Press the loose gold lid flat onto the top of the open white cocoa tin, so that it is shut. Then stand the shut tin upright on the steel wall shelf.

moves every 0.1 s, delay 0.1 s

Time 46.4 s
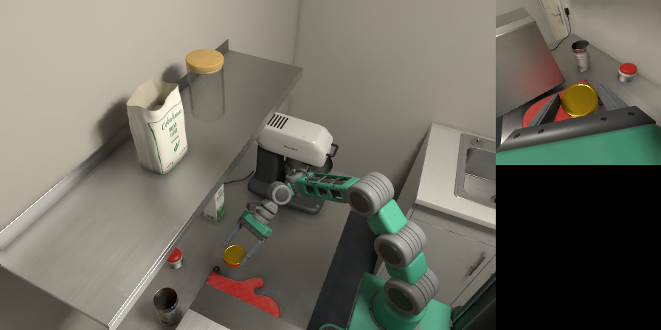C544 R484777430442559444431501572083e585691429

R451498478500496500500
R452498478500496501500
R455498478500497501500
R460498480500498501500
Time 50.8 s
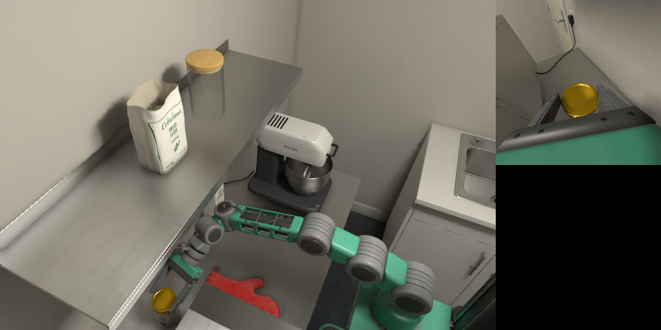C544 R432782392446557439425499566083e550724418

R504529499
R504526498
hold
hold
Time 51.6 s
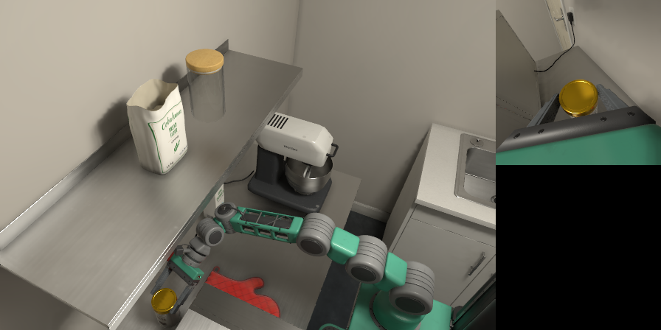C544 R432785392446558439425498566083e550725418

R500495500
R500491500
R500492500
hold
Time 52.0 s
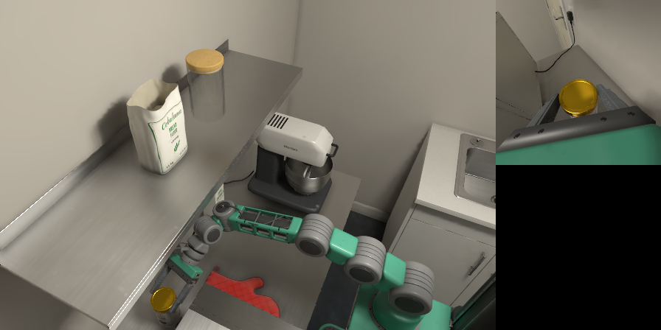C544 R432783392447559439424500566083e549726418

hold
R500499500
hold
R500501500500500500504
R500504500
R500506500
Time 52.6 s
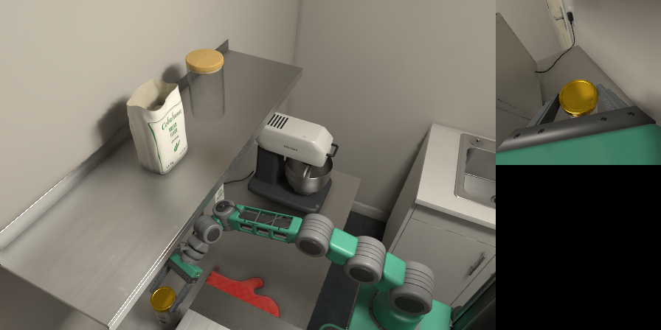C544 R432783392447559439424500566083e549726418

R500506500
R501504500500500500515
hold
hold
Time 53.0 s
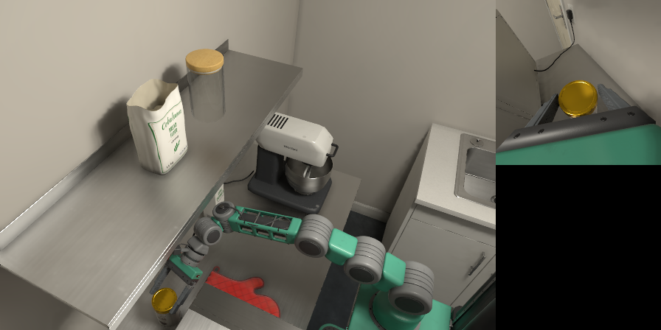C544 R432785392447559439424500565092e549727418

hold
R500504500499500501500
R499509500
R498517499498500502500
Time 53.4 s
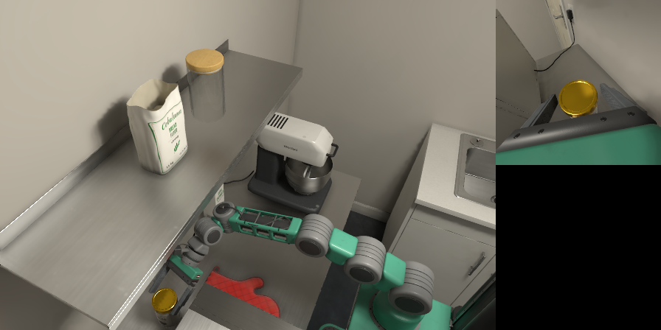C544 R432786392447559439424500565098e549727418

R497524498497500503500
R498530497496500503500
R498530498496501504500
R498525498496501503500
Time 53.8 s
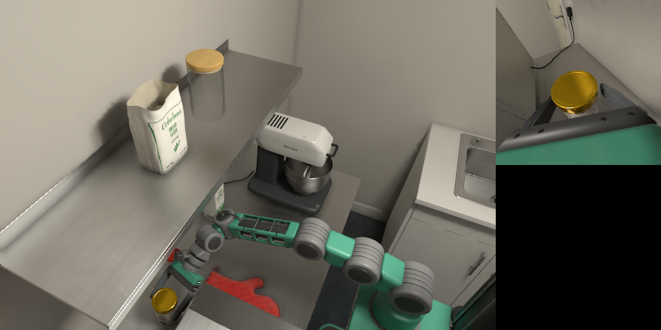C544 R431795391445554437424500565098e548733419

R499518499497500502500
R499511500499500502500
hold
hold
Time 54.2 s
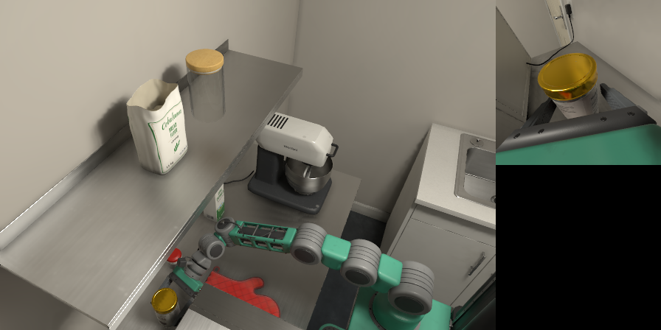C544 R430804391443550435425500566098e547740420

hold
R500500500499500500493
hold
hold
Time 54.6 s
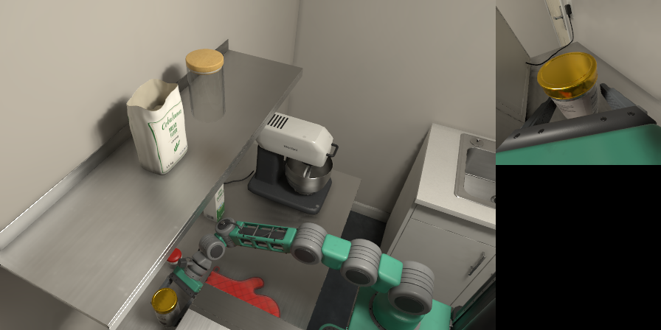C544 R430804391443549435425500566098e547740420

R500500500500500500493
R500500500500500500493
R500500500500500500493
R500500500500500500493
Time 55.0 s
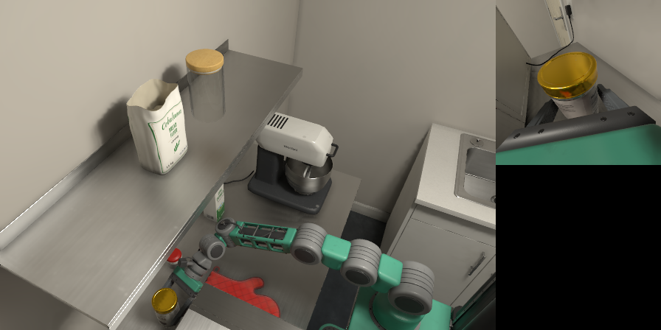C544 R430804391443549434425500566084e547740420

R500500500500500500493
R500500500500500500493
hold
hold
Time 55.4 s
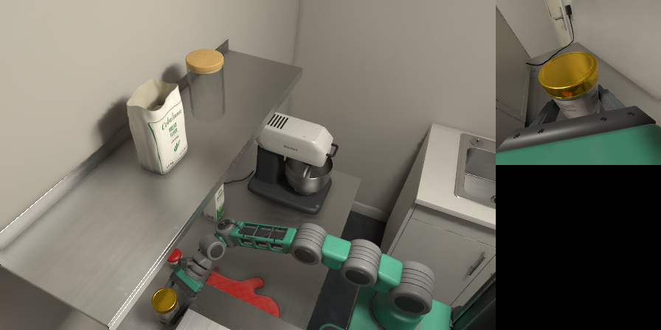C544 R430804391443549434425500566077e547740420

hold
R500495500
R500488500
R500479500
R500474500
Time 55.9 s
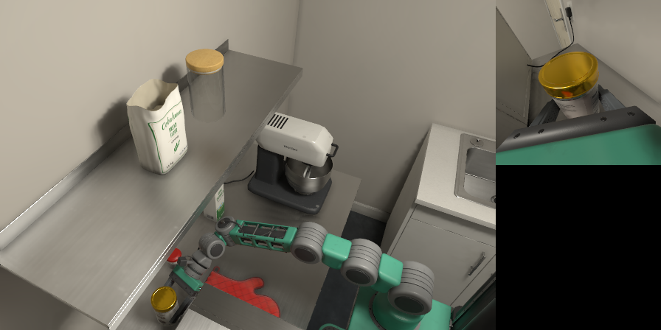C544 R430801391443549435425500566077e548739420

R500475500
R500480500
R501489500
hold
